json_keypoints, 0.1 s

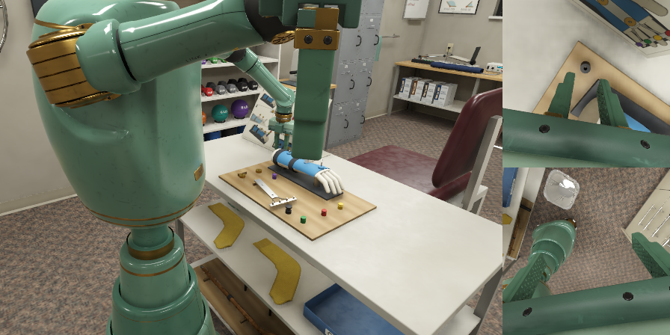R 397 -436 535, 0 0 -100, 0 -100 0, 110. L 288 653 74, -1 0 -100, 94 -34 -1, 30. Base. Camera 397 -725 620, -15 89 -42, 98 18 3
{"right": {"points": [396.7, -436.2, 655.2, 397.1, -371.2, 535.2, 397.1, -501.2, 535.1]}, "left": {"points": [289.0, 652.9, 193.5, 311.5, 644.7, 73.3, 264.7, 661.6, 73.7]}, "base": [0.0, 0.0, 0.000]}

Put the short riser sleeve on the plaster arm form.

{"right": {"points": [396.4, -436.4, 655.1, 396.9, -371.4, 535.2, 396.9, -501.4, 535.1]}, "left": {"points": [287.5, 654.6, 184.1, 310.2, 646.6, 63.9, 263.6, 663.9, 64.3]}, "base": [0.1, -0.1, 0.000]}
